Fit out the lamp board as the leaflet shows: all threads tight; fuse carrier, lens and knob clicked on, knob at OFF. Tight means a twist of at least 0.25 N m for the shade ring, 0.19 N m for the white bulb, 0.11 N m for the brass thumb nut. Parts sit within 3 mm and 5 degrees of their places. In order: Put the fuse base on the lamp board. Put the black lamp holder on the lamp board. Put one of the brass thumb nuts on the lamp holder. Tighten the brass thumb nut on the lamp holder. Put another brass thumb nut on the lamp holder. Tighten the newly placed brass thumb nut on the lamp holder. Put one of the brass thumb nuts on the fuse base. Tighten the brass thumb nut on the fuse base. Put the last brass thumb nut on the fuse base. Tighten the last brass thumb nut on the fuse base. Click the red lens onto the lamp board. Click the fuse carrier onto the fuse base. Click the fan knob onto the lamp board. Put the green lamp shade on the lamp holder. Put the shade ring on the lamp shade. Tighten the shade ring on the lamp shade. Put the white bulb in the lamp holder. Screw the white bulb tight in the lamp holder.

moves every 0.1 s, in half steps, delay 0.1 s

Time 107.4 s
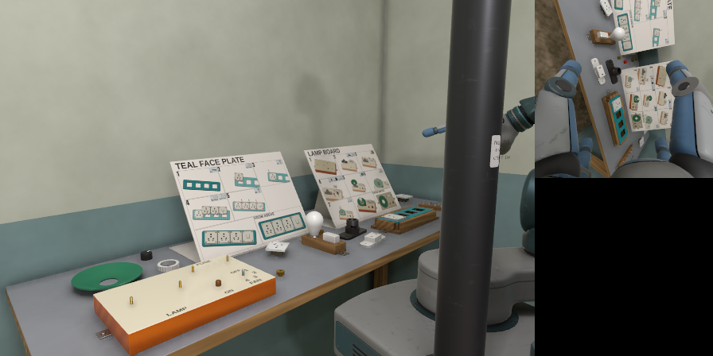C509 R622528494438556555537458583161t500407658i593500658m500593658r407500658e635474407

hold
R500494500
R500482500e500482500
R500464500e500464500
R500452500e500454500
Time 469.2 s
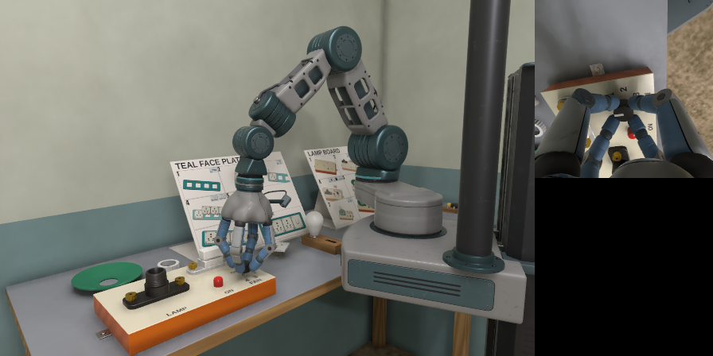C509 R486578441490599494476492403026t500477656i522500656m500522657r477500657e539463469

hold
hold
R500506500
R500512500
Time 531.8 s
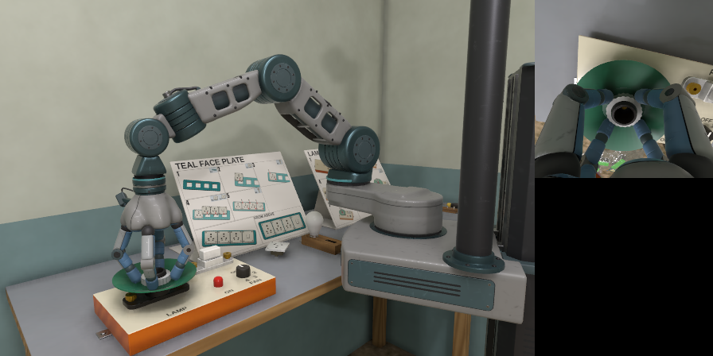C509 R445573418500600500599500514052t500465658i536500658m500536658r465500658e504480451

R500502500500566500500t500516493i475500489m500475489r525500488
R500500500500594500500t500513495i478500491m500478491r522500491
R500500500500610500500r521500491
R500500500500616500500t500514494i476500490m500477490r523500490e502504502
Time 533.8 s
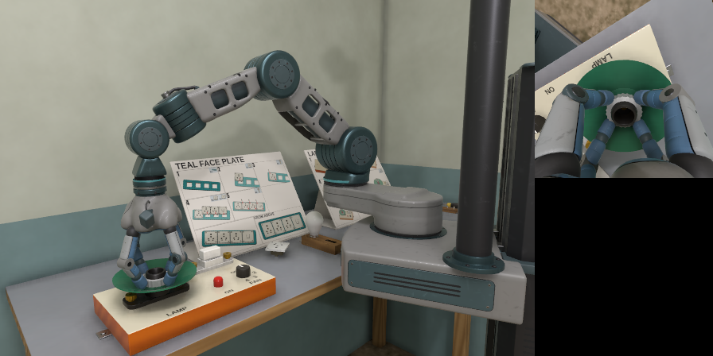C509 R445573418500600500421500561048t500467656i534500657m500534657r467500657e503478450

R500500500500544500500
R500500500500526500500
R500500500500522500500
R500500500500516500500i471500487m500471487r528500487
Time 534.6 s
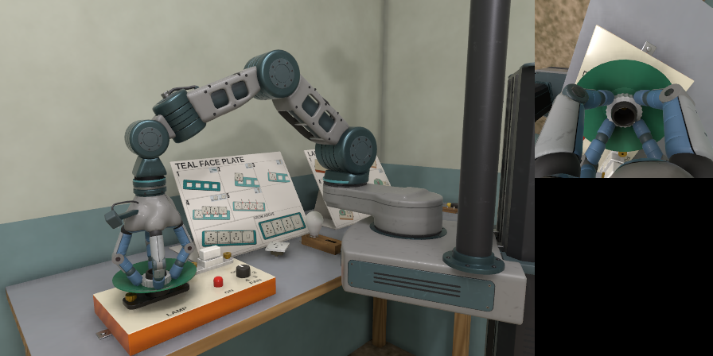C509 R445573418500600501458499591048t500467656i534500657m500534657r467500657e503478450

hold
R500500500500500500500
Rt500511496i482500493m500482493r518500493
Rt500502499i497500499m500497499r503500499
Rt500498500i502500500m500502500r498500500
Rt500497500i503500500m500503500r497500500
Rr497500500
Rm500502500
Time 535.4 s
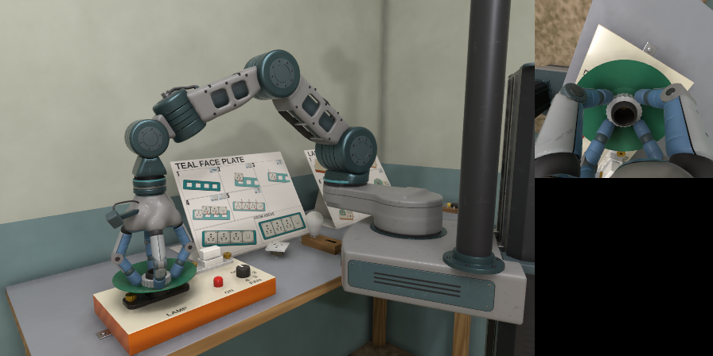C509 R445573418500600501457499590053t500464656i536500657m500536657r465500657e503478450

Ri502500500m500502500
Rt500498500r498500500
hold
R500500500m500502500
R498498500498500500500i502500501r498500501
Rm500502501r498500501
Ri501500500m500500501r499500500
Rt500501500r501500500
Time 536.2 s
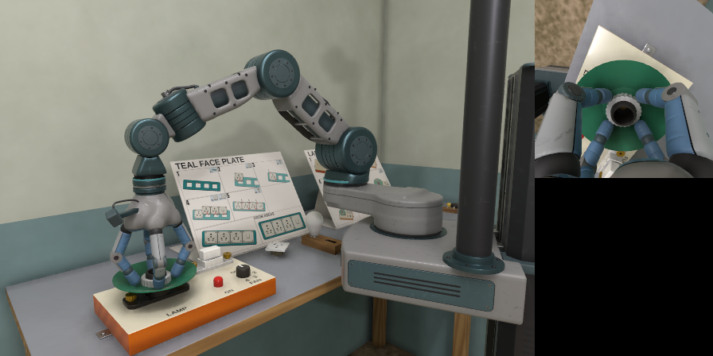C509 R445573418500600500457500590057t500462656i538500657m500538657r463500657e503478450

Rr501500500
Rt500502502i497500501m500496501r503500501
Rt500502501m500496500r504500500
Rt500503501i497500501r504500500
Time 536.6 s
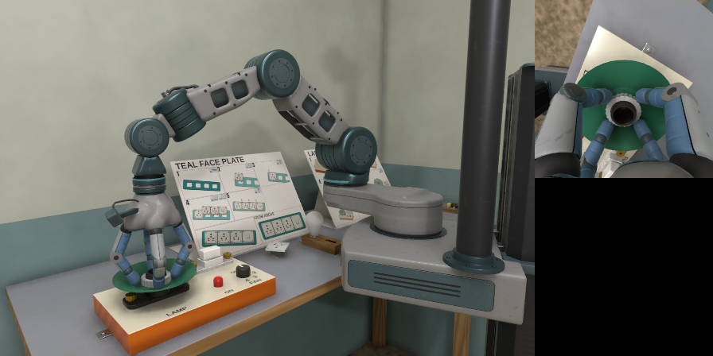C509 R445573418500600500457500590054t500464657i537500657m500536658r464500657e503478450

Rt500503499i497500499m500495498r505500499
Rt500512496i482500493m500479492r520500493
Rt500520491i469500485m500467484r532500485
R500500500i471500486m500469485
Rt500518493i474500488m500471487r529500487
Rt500517493m500472487r528500487
hold
Ri475500489
R500498500500502500500
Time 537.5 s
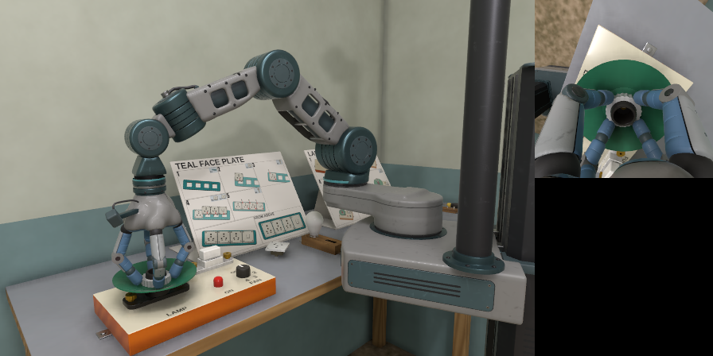C509 R445573418500600500457500590048t500466656i533500656m500533657r466500657e503478450

R500498500500510500500
R500500500500516500500
R500500500500518500500
R500500500500520500500
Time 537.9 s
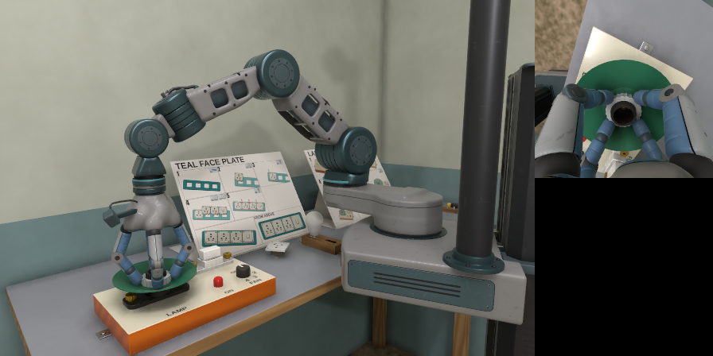C509 R445573418500600500465500594048t500466656i533500656m500533657r466500657e503478450

R500500500498520500500
R500498500498518500500
R500498500500518500500
R500500500500520500500
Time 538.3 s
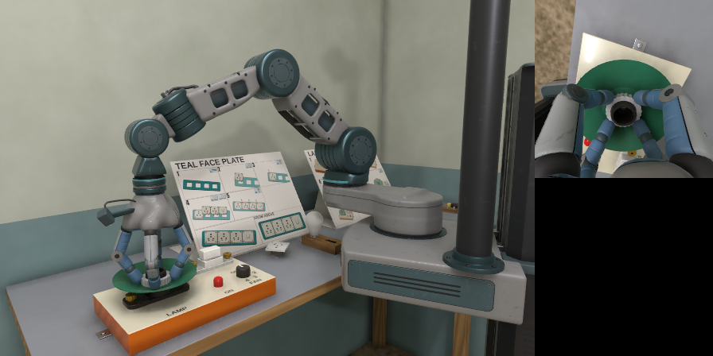C509 R445573418500600500478500598048t500466656i533500656m500533657r466500657e503478450

R500500500500520500500
R500498500500518500500
R500500500500518500500
R500500500498518500500
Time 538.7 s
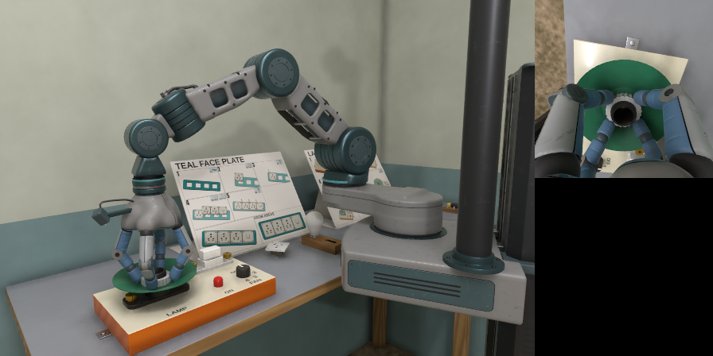C509 R445573418500600500492500600048t500466656i533500656m500533657r466500657e503478450

R500498500498518500500
R500498500500520500500
R500500500500520500500
R500500500500518500500
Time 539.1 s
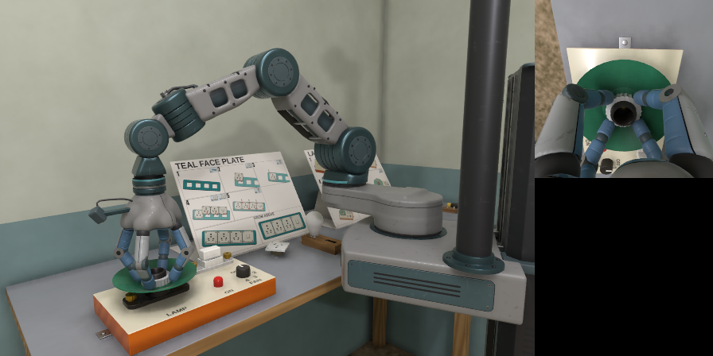C509 R445573418500600500505500600048t500466656i533500656m500533657r466500657e503477450

R500498500500518500500
R500500500500518500500
R500500500500518500500
R500498500500520500500
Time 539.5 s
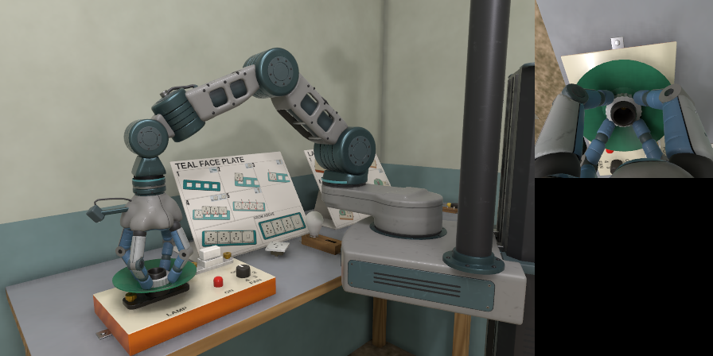C509 R445573418500600500518500598048t500466656i533500656m500533657r466500657e502477450

R500500500500520500500
R500500500498518500500
R500498500498518500500
R500498500500518500500
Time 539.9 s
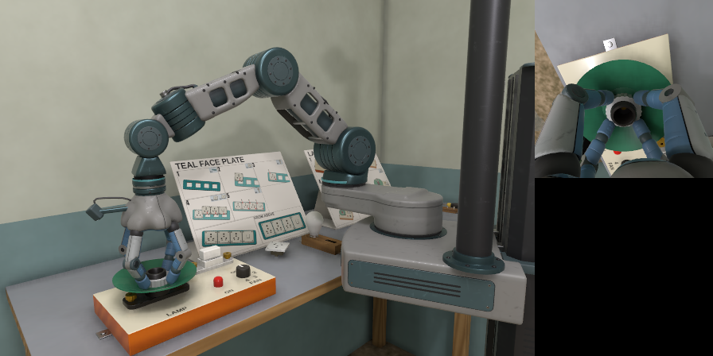C509 R445573418500600500532500595048t500466656i533500656m500533657r466500657e502477450

R500500500500520500500
R500500500500520500500
R500498500500518500500
R500498500500518500500
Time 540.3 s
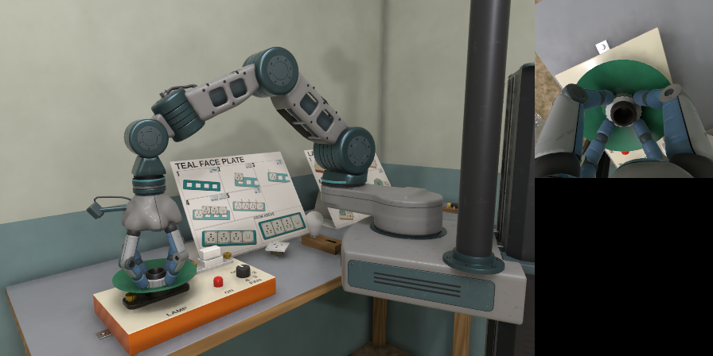C509 R445573418500600500545500589048t500466656i533500656m500533657r466500657e502477450

R500500500500518500500
R500500500500518500500
R500498500500520500500
R500498500500520502500
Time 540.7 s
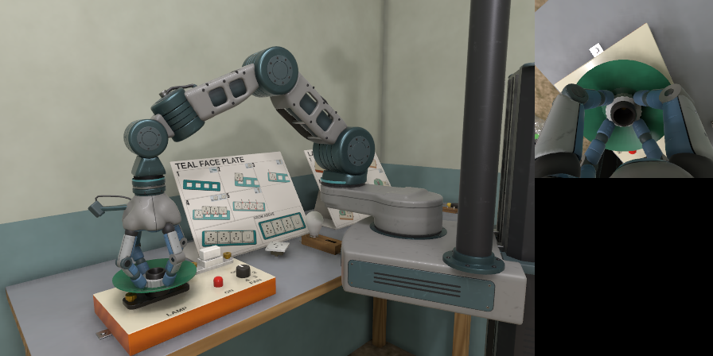C509 R445573418501600500558500581048t500466656i533500656m500533657r466500657e502477449

R500500500500518502500i475501489m499471487r529501486
R500500500500516500500
hold
hold
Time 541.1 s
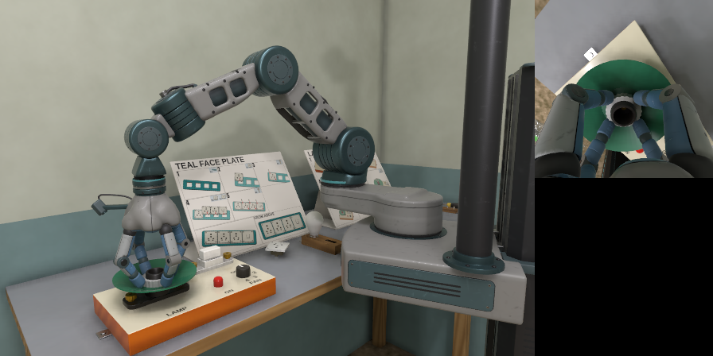C509 R445573418500600500568500573048t500466656i533500657m500533657r466500657e502476449

Rt500514495i478501491m499475489r525501489
Rt500506498i491500497m500489496r511500496
Rt500499500i501500500m500501500r499500500
Rt500497500i503500500m500503500r497500500
Rt500496500i504500500m500504500r496500500
R500500500m500504500r496500500
Ri503500500
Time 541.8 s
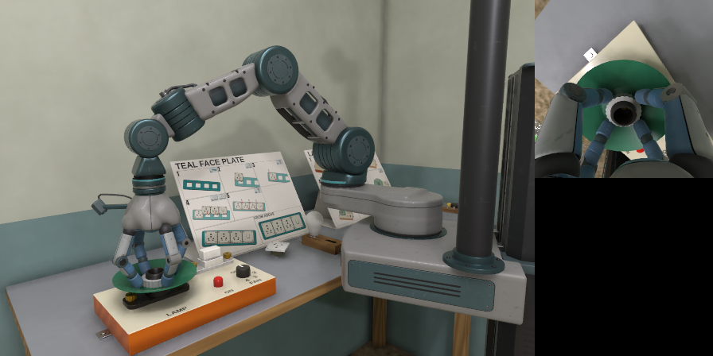C509 R445573418500600500568500573055t500463656i537500657m500536657r463500657e502476449

Rt500498500m500503500r497500500
Rm500503500r497500500
Rt500498500i502500500
hold
R500500500m500503501r497500501
R500496500500498500500
R500496500500474500500
R500496500498440500500t500501500
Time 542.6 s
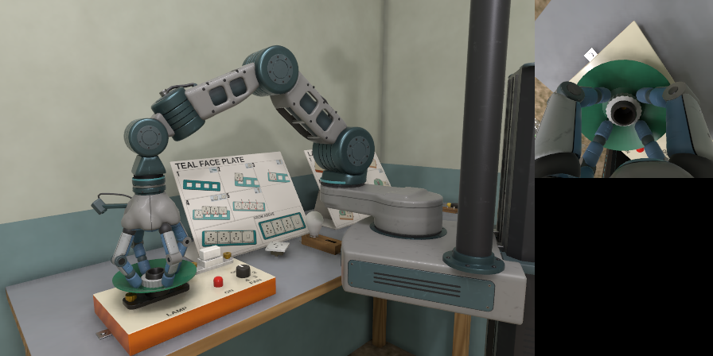C509 R445573418500600500568500574061t500460656i539500656m500540657r460500657e502476449

R500498500500412500500t500500501
R500500502500396500500i501500501
R500500500500386500500t500499501e502510504
R500500500500384500500i501500501
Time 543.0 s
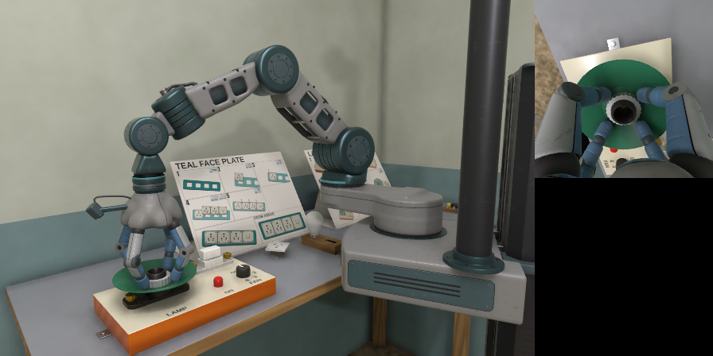C509 R445572418500600500515500599062t500460657i540500657m500541657r459500657e502476449

R502500500500384500500t500499500
R500500498500386500500
R500500500500386500500
R500500502500384500500
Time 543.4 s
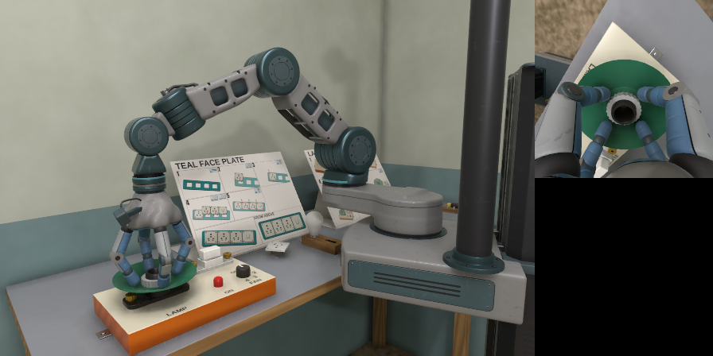C509 R445572418500600500435500576063t500459657i541500658m500541657r459500657e503477450

R500500500500384500500
R500500498500386500500e504508504
R500500500500386500500
R500500502500386500500
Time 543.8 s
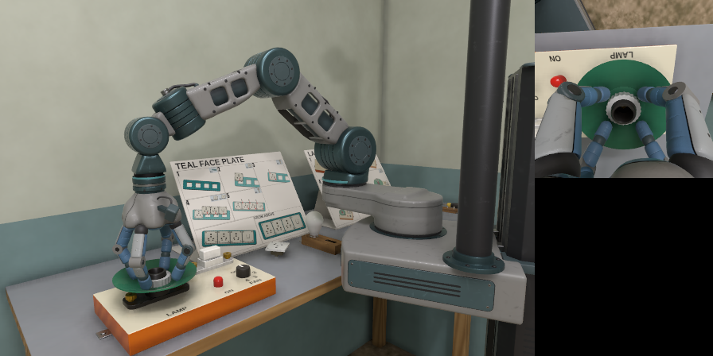C509 R445572418500600500400500501063t500459657i541500658m500541657r459500657e503477450

R500500500500384500500
R500500498500388500500
R500498500500424500500
R500500500500468500500
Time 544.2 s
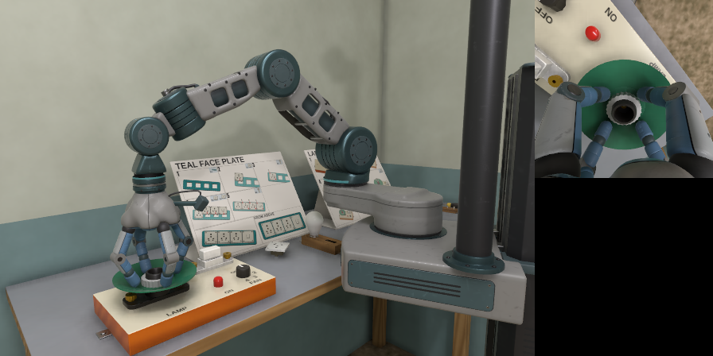C509 R445572418500600499433500425063t500459657i541500658m500541657r459500657e503478451

hold
hold
R500502500t500503500i496500500m500496500r503500500
R500506500t500505500i495500500m500495500r505500500
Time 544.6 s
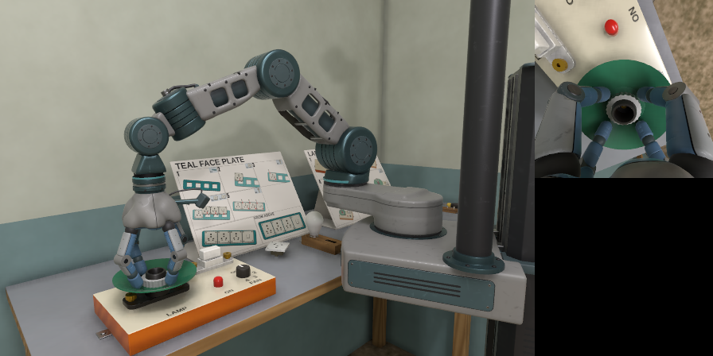C509 R445572418500600499445500417063t500459657i541500658m500541657r459500657e503478451

Ri495500500m500495500
Rt500505500i495500500m500495500r504500500
Rt500504499i493500498m500494498r506500498
Rt500514495i478500491m500478491r522500492
Rt500523489i464500482m500465482r535500483
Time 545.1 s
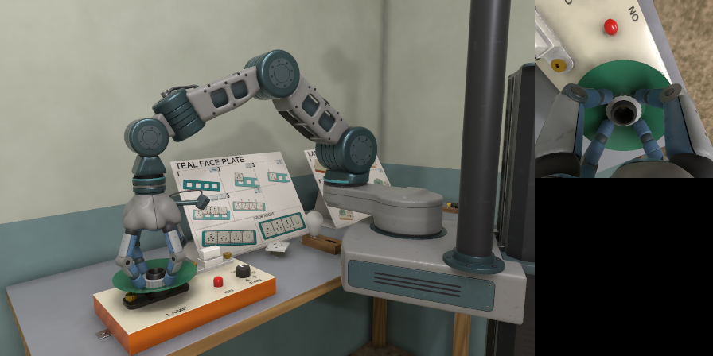C509 R445573418500600500444500417053t500464658i536500658m500536658r464500657e503478450

Rt500521491i468500484m500468485r531500485
R500500500500502500500t500521491i466500483m500467484r533500484
R500500500500510500500t500522490i465500481m500465482r534500482
R500500500500520500500i464500481r535500482
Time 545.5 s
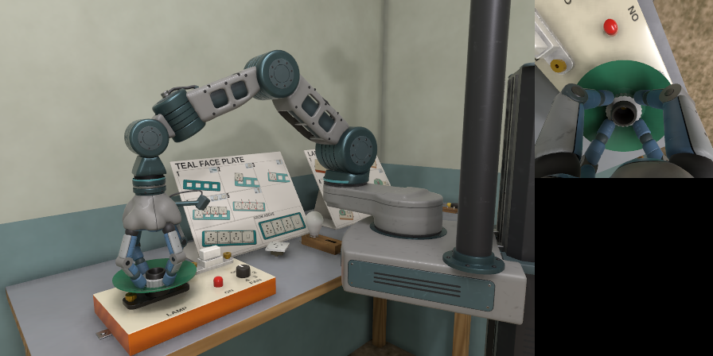C509 R445573418500600500444500417049t500466656i534500657m500534657r466500657e503478450

R500500500500526500500
R500500500500528500500t500523490m500464481
R500500500500528500500i463500481r536500481e502504502
R500500500500526500500
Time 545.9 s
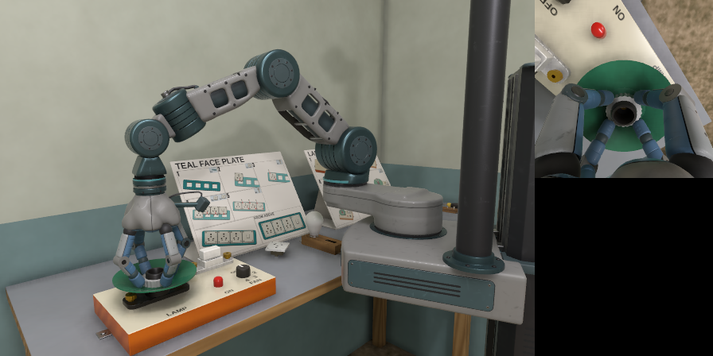C509 R445573418500600499432500426049t500466656i534500657m500534657r466500656e503478450

R500500500500526500500
R500500500502528500500r535500481
R500500500500528500500
R500500500500526500500
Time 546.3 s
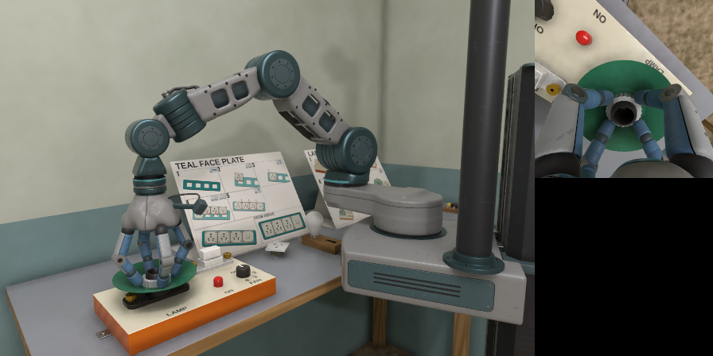C509 R445573418500600500417500444049t500466656i534500657m500534657r466500656e503478450

R500500500500526500500
R500500500500526498500
R500500500500526500500
R500500500500526500500
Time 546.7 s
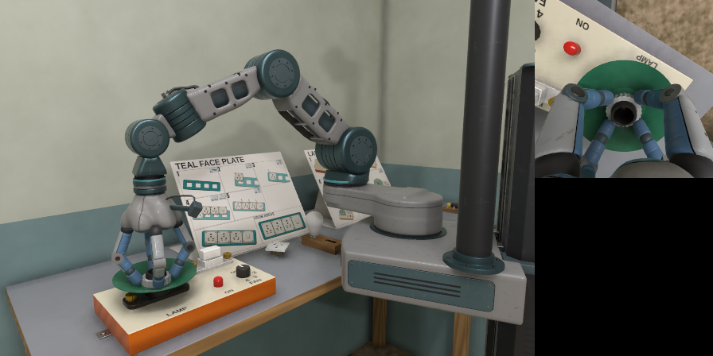C509 R445573418500600500409500459049t500466656i534500657m500534657r466500656e503478450

R500500500500528500500
R500500500500526500500
R500500500500526500500
R500500500500528498500
